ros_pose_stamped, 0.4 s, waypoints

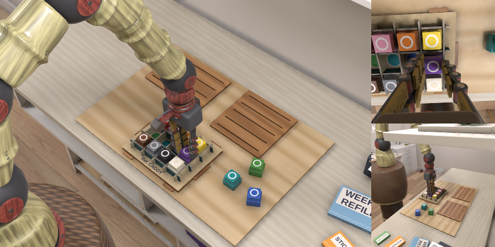R 431 -265 899, 0 0 -100, -54 -84 0, 29. Base. Camera -449 -526 2109, 61 18 -77, 20 -98 -7
pose: {position: {x: 0.4306, y: -0.2647, z: 0.8989}, orientation: {x: 0.959, y: -0.283, z: 0.002, w: 0.001}}
gripper: {position: 0.0294}
base: {forward: 0.0000, left: 0.0000, turn_left: 0.000}

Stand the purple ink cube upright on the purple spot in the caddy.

pose: {position: {x: 0.4303, y: -0.2645, z: 0.8924}, orientation: {x: 0.959, y: -0.283, z: 0.001, w: 0.001}}
gripper: {position: 0.0444}
